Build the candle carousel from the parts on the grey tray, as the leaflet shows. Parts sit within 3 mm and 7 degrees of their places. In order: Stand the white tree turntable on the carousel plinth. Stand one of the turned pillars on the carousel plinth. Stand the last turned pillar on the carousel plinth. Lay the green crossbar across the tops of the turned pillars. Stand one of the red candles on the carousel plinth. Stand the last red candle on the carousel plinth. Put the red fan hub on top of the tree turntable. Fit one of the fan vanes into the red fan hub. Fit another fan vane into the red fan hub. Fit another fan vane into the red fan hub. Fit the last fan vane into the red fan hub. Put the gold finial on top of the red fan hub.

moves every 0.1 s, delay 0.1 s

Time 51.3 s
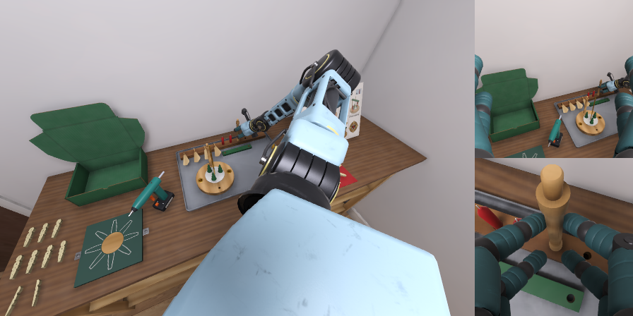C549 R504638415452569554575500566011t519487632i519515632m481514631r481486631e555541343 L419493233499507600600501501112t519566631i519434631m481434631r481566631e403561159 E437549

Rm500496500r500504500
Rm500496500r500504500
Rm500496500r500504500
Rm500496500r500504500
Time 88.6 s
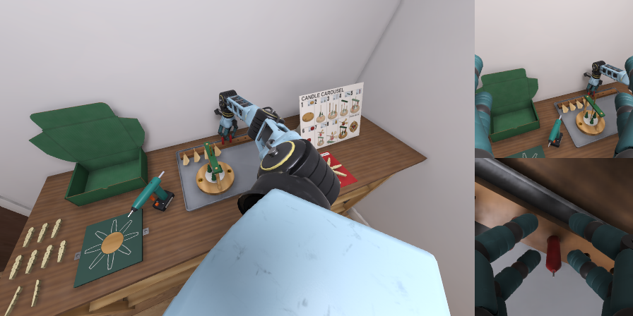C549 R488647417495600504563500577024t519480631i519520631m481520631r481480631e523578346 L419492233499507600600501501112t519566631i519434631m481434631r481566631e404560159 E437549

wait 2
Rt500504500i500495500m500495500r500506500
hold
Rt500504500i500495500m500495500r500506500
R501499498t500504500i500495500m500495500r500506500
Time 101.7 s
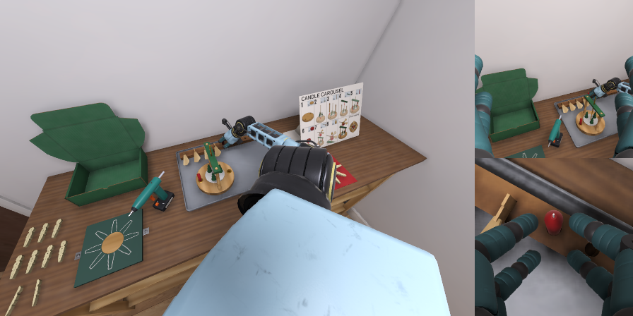C549 R485651407454581537563500577024t519480631i519520631m481520631r481480631e556594327 L419493233499507600600501501112t519566631i519434631m481434631r481566631e403561159 E437549

Rt500505500i500495500m500496500r500505500
hold
Rt500505500i500495500m500496500
Rt500505500i500495500m500496500r500505500
Rt500505500i500495500m500496500r500505500
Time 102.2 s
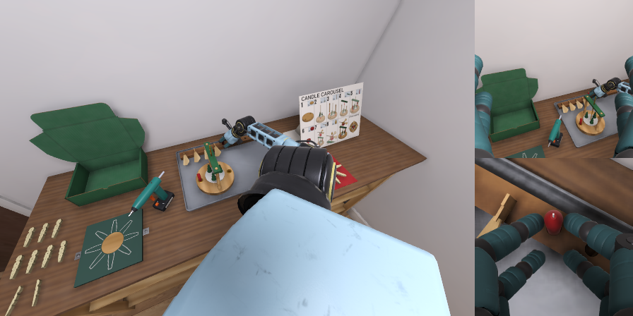C549 R485651407454581537563500577014t519485631i519515631m481516631r481484631e556594327 L419493233499507600600501501112t519566631i519434631m481434631r481566631e404561159 E437549

Rt500505500i500495500m500496500r500505500
Rt500500499i500500499m500496500r500505500
Rt500499499i500500499m500496500r500505500
Rm500496500r500505500
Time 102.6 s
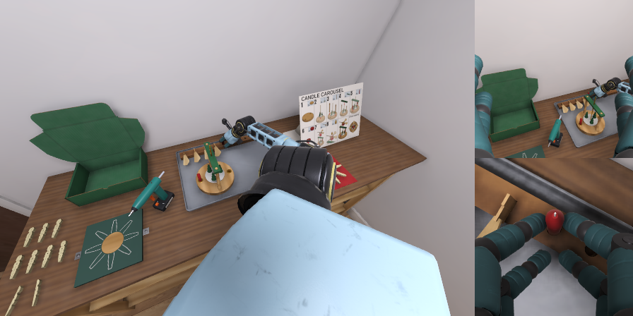C549 R485651407454581537563500577012t519487631i519515632m481511631r481490631e556594327 L419493233499507600600501501112t519566631i519434631m481434631r481566631e403561159 E437549

Rm500496500r500505500
Rm500496500
Rm500496500
Rt500502499i500495498m500496498r500504498
Rt500505498i500491497m500493496r500508496
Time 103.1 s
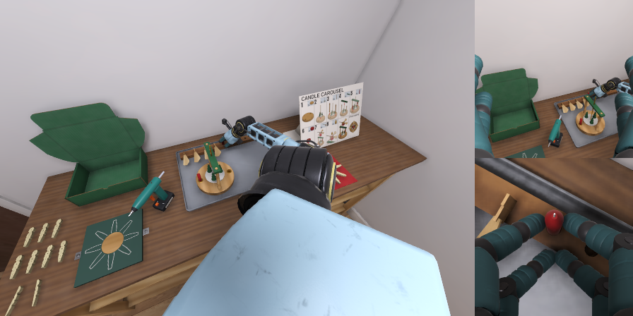C549 R485651407454581537563500577013t519486631i519515631m481508631r481494632e556594327 L419493233499507600600501501112t519566631i519434631m481434631r481566631e404561159 E437549

Rm500493496
Rr500508496
Rt500505499
hold
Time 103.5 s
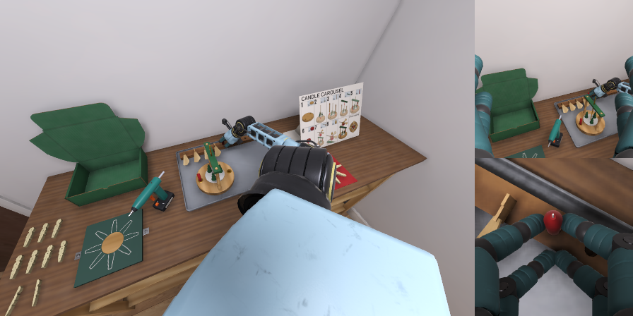C549 R485651407454581537563500577010t519487630i519513631m481507630r481495631e556594327 L419493233499507600600501501112t519566631i519434631m481434631r481566631e404561159 E437549

hold
hold
R500489499
R501478498
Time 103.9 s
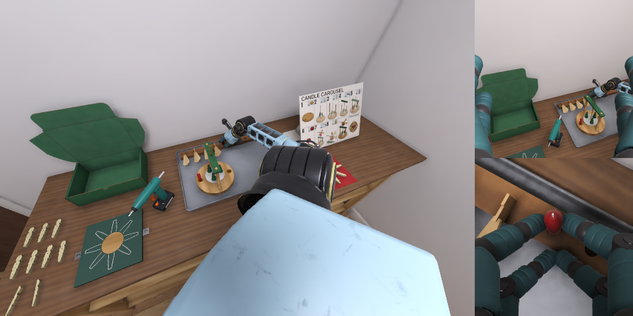C549 R485651407454581537563500577010t519487631i519513631m481507630r481495631e556594327 L419493233499507600600501501112t519566631i519434631m481434631r481566631e403561159 E437549

R502462493500498500500
R503452486500496500500
R506454470500491500500e523492488
R508463455500486500500e526497478
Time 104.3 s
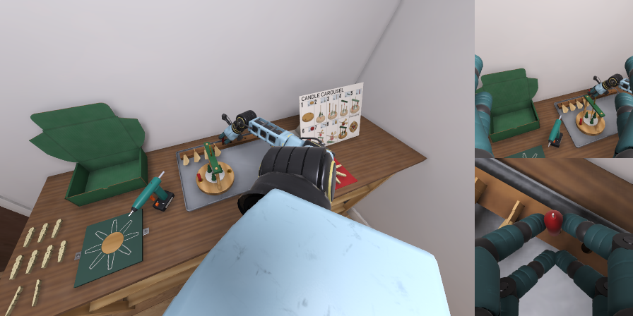C549 R485642406454581537562500578010t519487631i519513631m481507630r481495631e559591326 L419493233499507600600501501112t519566631i519434631m481434631r481566631e404561159 E437549

R511477442500482500500e529502469
R513487436500480500500e528503464
R513495432500479500500
R513499432499479500500
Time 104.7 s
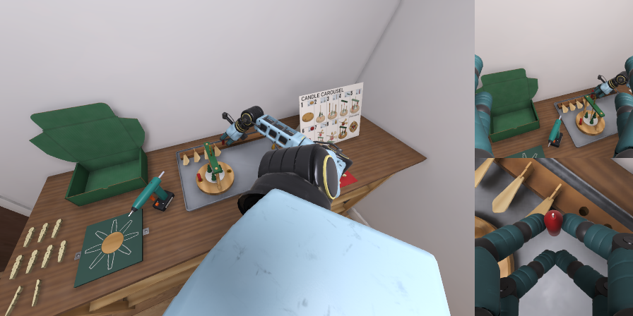C549 R488633390449581529549500587010t519487631i519513631m481507630r481495631e568591318 L419492233499507600600501501112t519566631i519434631m481434631r481566631e403560159 E437549

R513508435499480500500
R511517442499482500500
R508525458499486500500
R505527474
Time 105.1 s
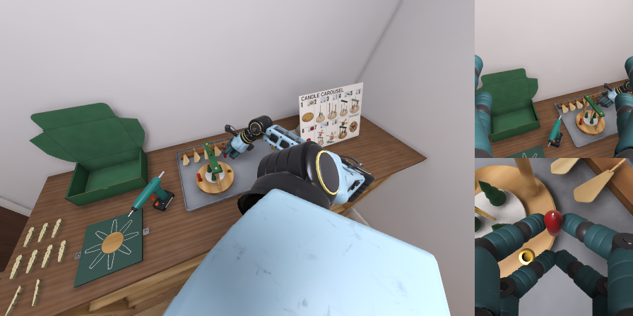C549 R491634370444581518529499596010t519487631i519513631m481507630r481495631e575591306 L419492233499507600600501501112t519566631i519434631m481434631r481566631e403561159 E437549

R503521487
hold
R501505498500499500500
hold
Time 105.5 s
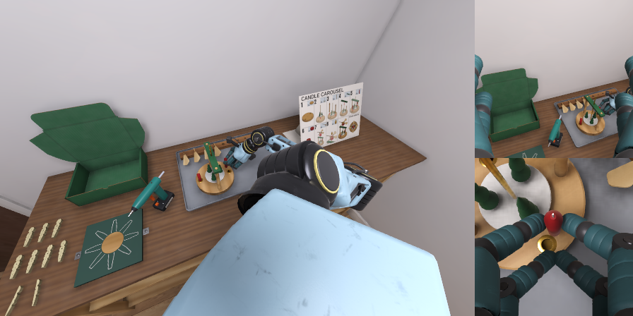C549 R492641364443581513522500598010t519487631i519513631m481507630r481495631e577592302 L419492233499507600600501501112t519566631i519434631m481434631r481566631e403560159 E437549

R501500499
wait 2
R502500498
R504501496
R506502495
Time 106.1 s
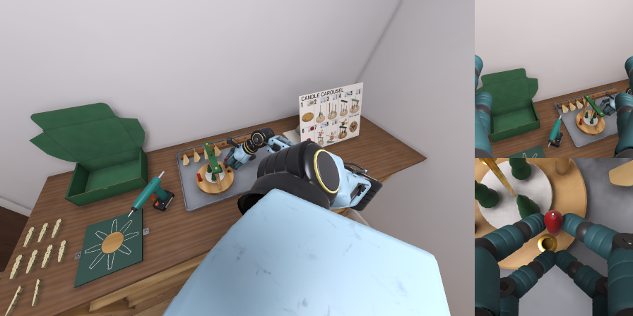C549 R492642364443581513522500598010t519487631i519513631m481507630r481495631e577592302 L419492233499507600600501501112t519566631i519434631m481434631r481566631e403561159 E437549

R506503495500500501500
R506503495
R506503495
R506503495
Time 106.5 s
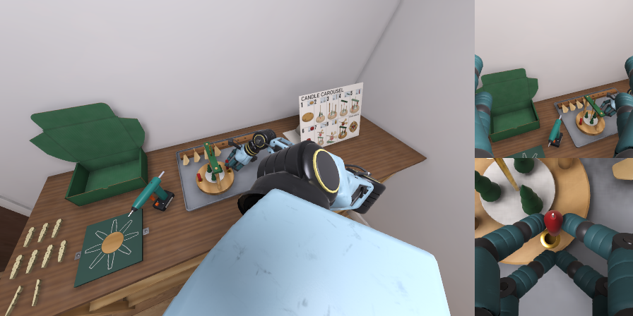C549 R494643362442581513522500598010t519487631i519513631m481507630r481495631e577592300 L419492233499507600600501501112t519566631i519434631m481434631r481566631e403561159 E437549

R506503495499500501500
R504504496
R502506498
R501506499500500500500
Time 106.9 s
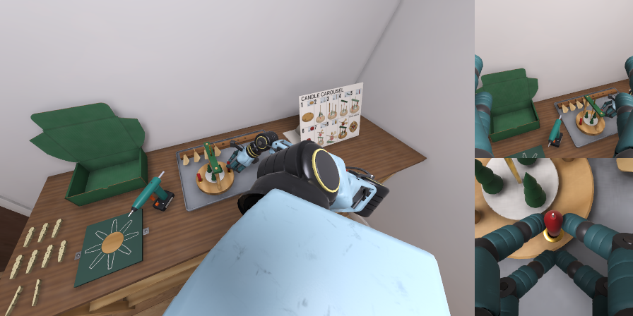C549 R495644361442580512522501598010t519487631i519513631m481507630r481495631e578592298 L419492233499507600600501501112t519566631i519434631m481434631r481566631e403561159 E437549

R501507499
R501507499
R501507499
R500507499
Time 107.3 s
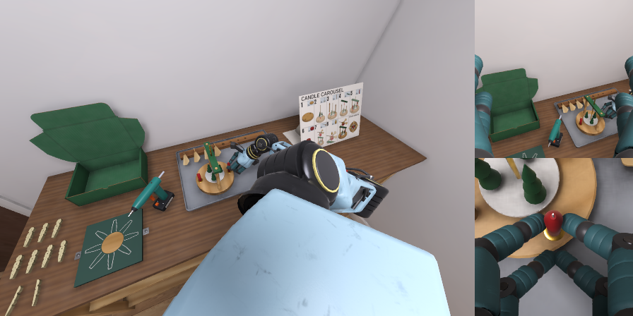C549 R496646361442580512522501598010t519487631i519513631m481507630r481495631e578592297 L419492233499507600600501501112t519566631i519434631m481434631r481566631e403561159 E437549

R500507499
hold
R501503499
hold
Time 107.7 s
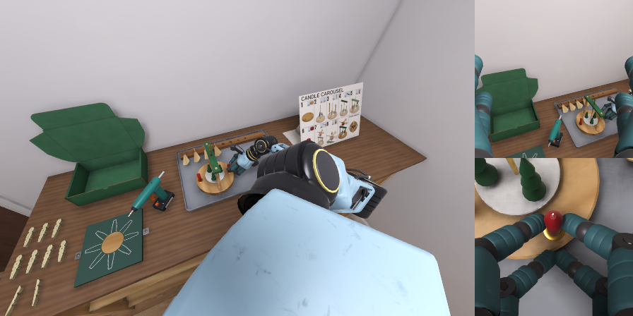C549 R495649361442580512522501598010t519487631i519513631m481507630r481495631e577593297 L419492233499507600600501501112t519566631i519434631m481434631r481566631e403561159 E437549

hold
hold
Rt500503499i500496499m500496498r500504498
Rt500501500i500499500m500499500r500501500
Rt500498500i500502500m500502500r500498500
